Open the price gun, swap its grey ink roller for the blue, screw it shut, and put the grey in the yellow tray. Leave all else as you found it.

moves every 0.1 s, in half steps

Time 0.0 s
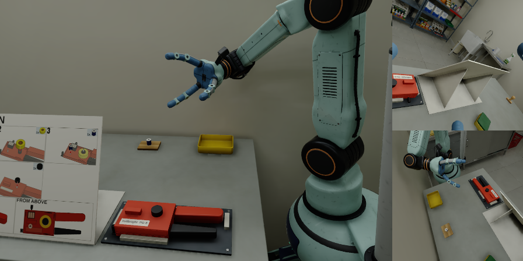C526 R489553417430507429429487569142t500418647i571541647m429541647e575504398

Rt500501500i499500500m501500500
R491506495503500497500t500512500i490494500m510494500
R479514488509502492500
R465524476514504486500t500511500i491495500m509495500
R453532466520506483500t500507499i491495499m509495499
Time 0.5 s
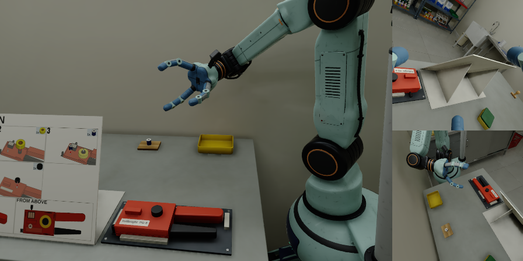C526 R485556414430515430429487569124t500430647i561535647m439535647e576504397

R445538460524506478500t500506500i491495500m509495500
R445540454526508475500t500505500i491495500m509495500
R450542451526508475500t500506500i490494500m510494500
R457544446527508473500t500507500i490494500m510494500
R468542445529508475500t500508500i490494500m510494500
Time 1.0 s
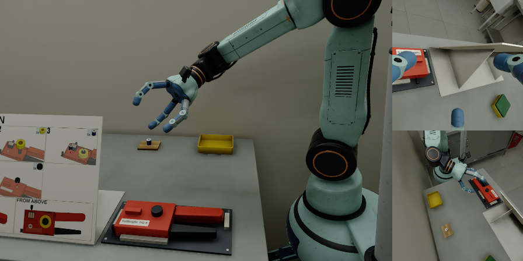C526 R470570399434549443430486570094t500441647i546526647m454526647e581503397

R476542441529508475500t500508500i490494500m510494500
R486542442526508475500t500508500i490494500m510494500
R496544442526506475500t500508500i490494500m510494500
R505544441526506475500t500508500i489494500m511494500
R513542443526506475500t500511500i489494500m511494500
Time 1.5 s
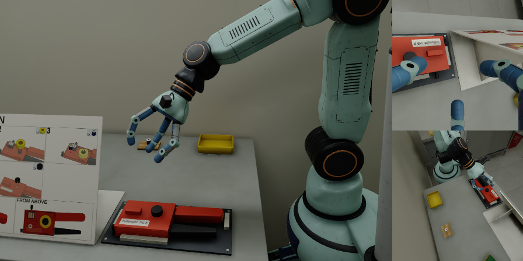C526 R469583383446575463430485570063t500453647i531518647m469518647e584503400

R523542444526506475500t500512500i489494500m511494500
R530544445526508475500t500512500i495497500m505497500
R534544450526508475500t500512500i496497500m504497500
R536546454526506475500t500507499i498499499m502499499
R522542464522506474500t500510497i485491494m515491494
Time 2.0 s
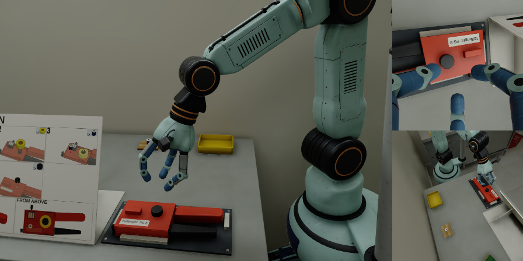C526 R478596370464592486431483570039t500469646i523513647m477513647e579503404

R502536476519504471500t500505500i499500500m501500500
R487534484514502467500t500510497i488493495m512493495
R481532489511500465500t500518493i481489489m519489489
R478528492508500468500t500499501i505503502m495503502
R477526494507500470500
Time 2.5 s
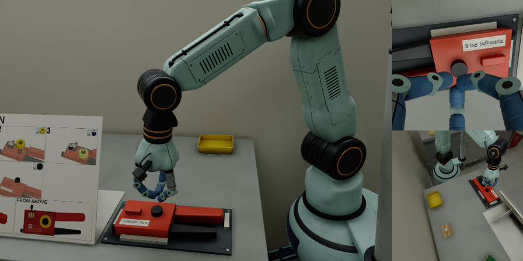C526 R475604366493600498428496570012t500482643i510506642m490506642e558508397

R483518496505500478500
R491508498
hold
hold
R502502501
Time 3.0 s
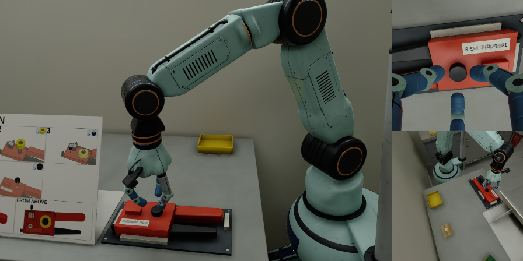C526 R473606366500600500428500570035t500474647i522513647m478513647e550512394

R501514506
R501524511
R503530513
R502532510
R502530504
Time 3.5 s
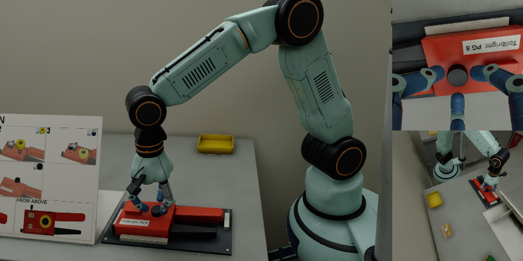C526 R474613368500600500428500570035t500474647i522513647m478513647e549512394

R502524501
R500512500
hold
hold
Rt500505500i495497500m505497500
hold
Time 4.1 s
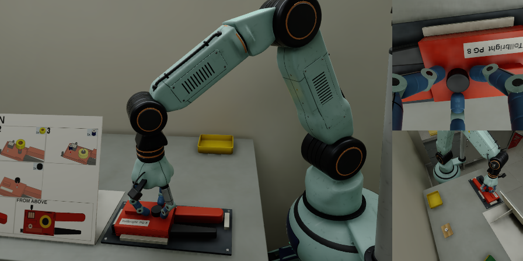C526 R474615368500600500428500570031t500476647i520512647m480512647e548513394

Rt500505500
Rt500505500i496498500m504498500
Rt500503499i495497498m505497498
Rt500506497i491495495m509495495
R500500500500492500500t500508496i488493493m512493493
R500500500500456500500m511494494
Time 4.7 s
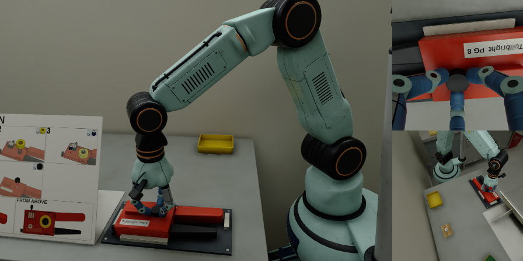C526 R474616368500600500424500565022t500480646i517510646m483509646e548513394

R500500500501416498500t500508496
R500500500501396498500i489492494
R500498500500394500500t500510495i488491493m513494493
R500498500500396500500t500511495i487490492m515494492
R500498500500394500500i486490492m515493492
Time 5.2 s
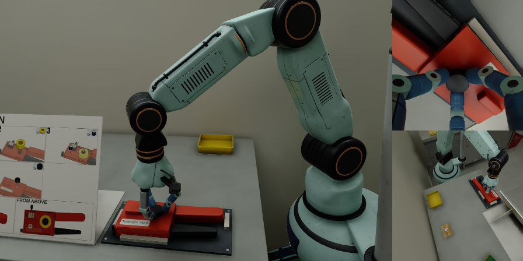C526 R474616368500600500403500474022t500480646i516510646m484509646e548513394

R500498500500392500500
R500498500502392501500
R500498500502392501500
R500500500501394498500
R500500500501396498500
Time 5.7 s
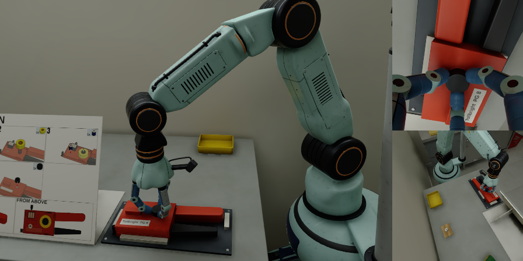C526 R474616368500600500461500408022t500480646i516510646m484509646e548513394

R500498500500392500500
R500498500500394500500
R500498500500394500500
R500498500502394501500
R500498500502394501500
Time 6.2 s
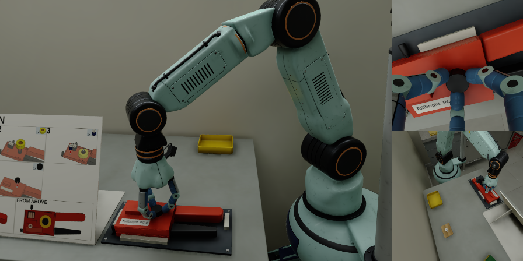C526 R474616368500600500566500425022t500480646i516510646m484509646e548513394

R500500500500392500500
R500500500501394498500
R500498500501394498500
R500498500500402500500
R502498501500440500500
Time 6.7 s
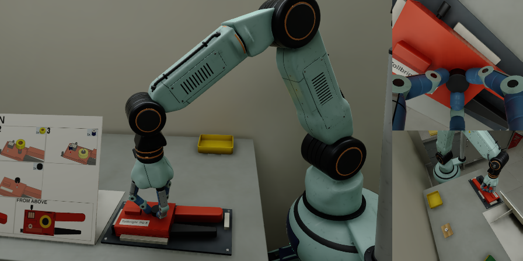C526 R474616368500600500600500509022t500480646i516510646m484509646e547513394

R502498501500480500500
hold
hold
Ri486489492m515494493
hold
hold
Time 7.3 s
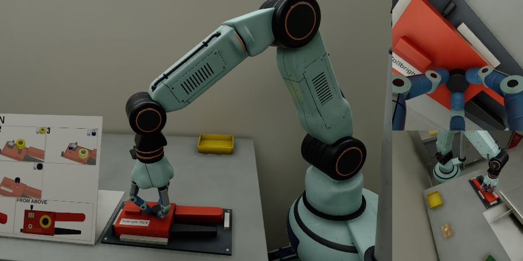C526 R474616368500600500599500512022t500480646i517509646m484509646e548513394

hold
hold
R500498500500502500500t500506498i493495497m507496497
R500498500500508500500t500499500i499500500m501500500
R502498501500522500500t500498500i502501500m498501500
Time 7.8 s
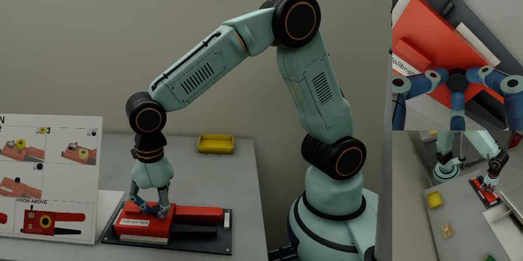C526 R474615368500600500600500507024t500479646i518509647m484510646e548513394

R502498501500540500500t500496500i503502500m496502500
R500500500500568500500
R500500500500594500500
R500500500500604500500i502501500m498501500
R500500500500606500500i502501500m498501500
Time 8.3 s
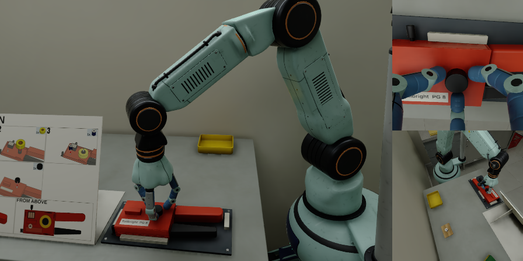C526 R474615368500600500577500436031t500476646i521511646m480512646e548513394

R500500500499606502500t500499500i502502500m498501500
R500500500499608502500
R500500500500606500500
R498500499498606499500
R498500499498606499500
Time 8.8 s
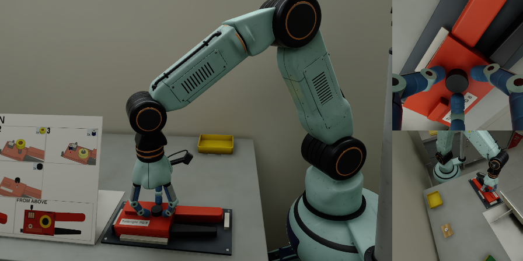C526 R474615368500600500486500401035t500475646i522513647m478512646e548513394

R500500500500606500500
R502500501500606500500
R500500500499608502500
R500500500499606502500
R500500500500606500500
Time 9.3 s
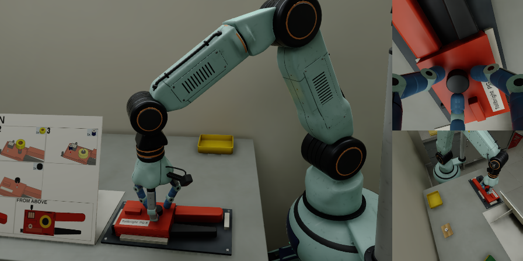C526 R474615368500600500409500459035t500475646i522513647m478512646e548513394

R500500500500606500500
R500500500499604502500
R500500500497606500500
R500500500498606499500
R500500500500606500500
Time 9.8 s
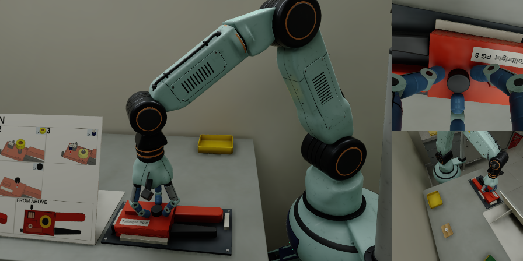C526 R474615368500600500417500555035t500475646i522513647m478512646e548513394

R500500500500604500500
R500500500499606502500
R500500500499606502500
R500500500500608500500
R500500500500606500500
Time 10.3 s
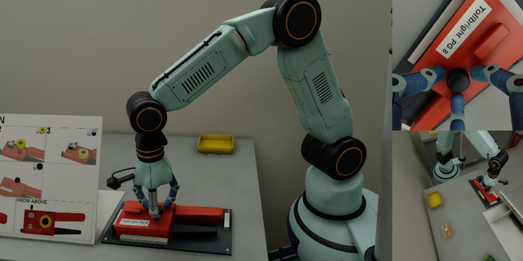C526 R474615368500600500503500600035t500475646i522513647m478512646e548513394

R500500500500606500500
R500500500499606502500
R500500500499606502500
R500500500500598500500
R500500500500560500500
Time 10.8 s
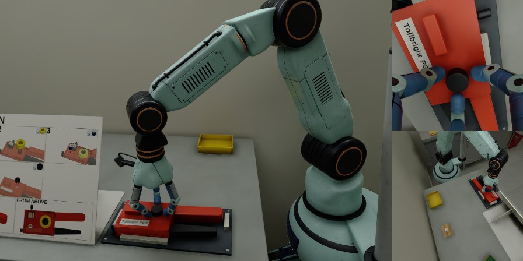C526 R474615368500600500579500561035t500475646i522513647m478512646e548513394

hold
hold
R500500500500500500500
hold
Rt500504500i496497500m504498500
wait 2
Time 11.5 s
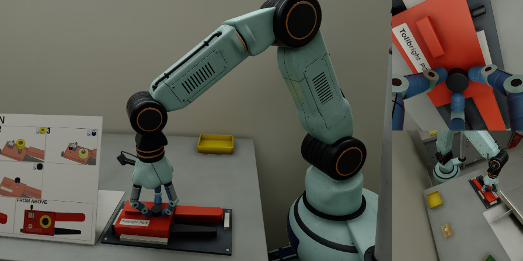C526 R474615368500600500585500553028t500478646i519511647m481511646e548513394

Rt500504500i496498500m504498500
Ri496498500
Rt500503499i494497498m505497498
Rt500508496i489494494m510494494
Rt500512494i484491490m515491491
R500500500500492500500i485491491
R500498500500454500500i486492492
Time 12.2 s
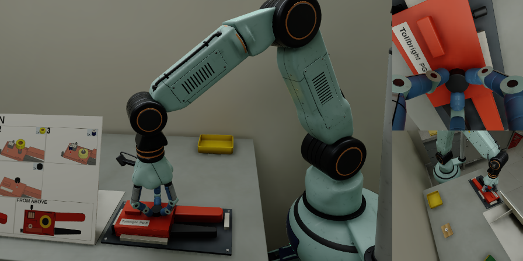C526 R474616369500600500581500559022t500480646i516509646m484509645e548513394

R500498500500412500500m514492493
R500498500501394498500
R500500500501390498500
R500500500500390500500
R500498500500390500500
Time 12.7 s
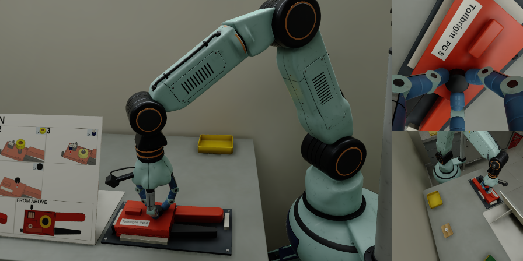C526 R474616369500600500493500600022t500480646i516510646m483509646e548513394

R500498500500390500500
R500500500500392500500i488490492
R500500500500390500500
R500498500500390500500
R500498500500392500500
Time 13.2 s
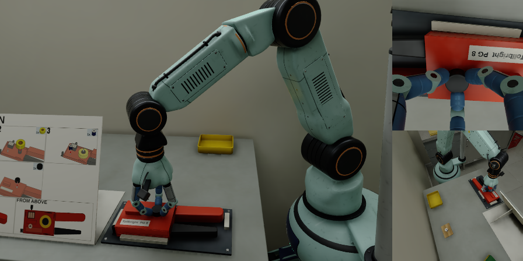C526 R474615368500600500411500545022t500480646i516509645m484509646e548513394

R500498500500390500500
R500498500502390501500
R500500500502390501500
R500500500501390498500
R500498500501388498500
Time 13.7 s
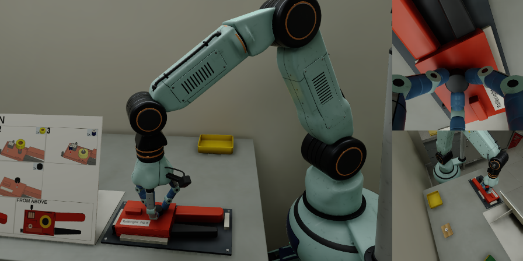C526 R474615368500600500417500445022t500480646i516509645m484509646e548513394

R500498500500390500500
R502500501500390500500
R502500501501390498500
R500500500503390500500
R500500500500388500500
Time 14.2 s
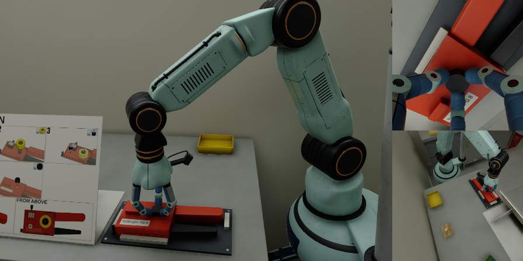C526 R474616368500600500495500400022t500480646i516509645m484510646e548513394

R502498501500388500500
R499500502500390500500
R500500500500390500500
R500498500502392501500
R500500500502390501500i488491494
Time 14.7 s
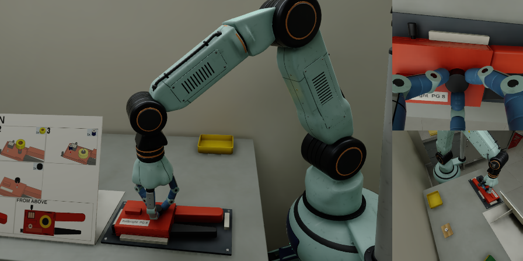C526 R474615368500600500589500455022t500480646i516509645m484509646e548513394

R500500500501390498500
R500500500501398498500
R500500500500436500500
hold
Ri487491493m513491493
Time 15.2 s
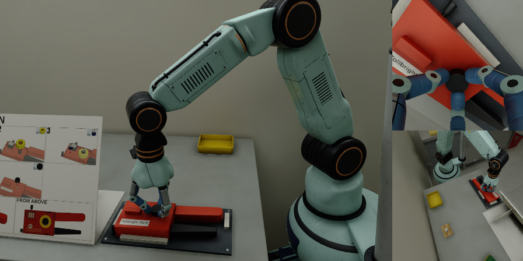C526 R474615368500600500599500513022t500480646i516509646m484509646e548513394

hold
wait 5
R498502499500502500500t500506498i494496497m506495497
R498502499500508500500t500501500i499500500m501500500
R500500500500522500500t500498500i502501500m498501500
R500500500500540500500t500496500i503502500m497502500
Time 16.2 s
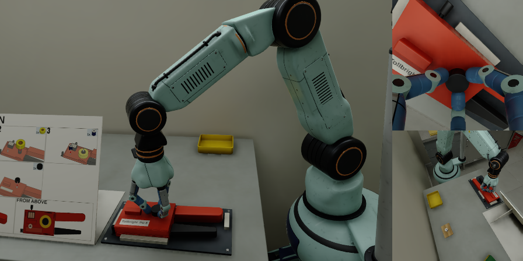C526 R474615368500600500600500504024t500479646i518509646m483511646e548513394

R500502500500568500500
R500502500500594500500
R500500500500604500500i502501500m498501500
R500500500500606500500t500499500i502501500m497501500
R500500500500606500500i502502501m497501501
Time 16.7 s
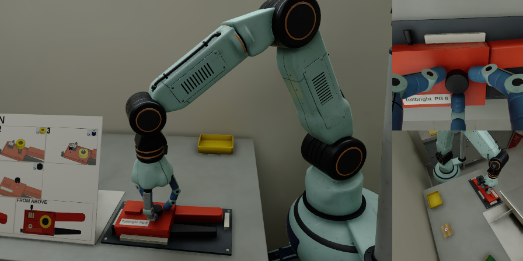C526 R474616368500600500570500429031t500476646i521511646m480512646e548513394

R500500500500608500500t500499501
R500500500499606502500
R500500500499606502500
R500500500500606500500t500499500
R500500500500606500500
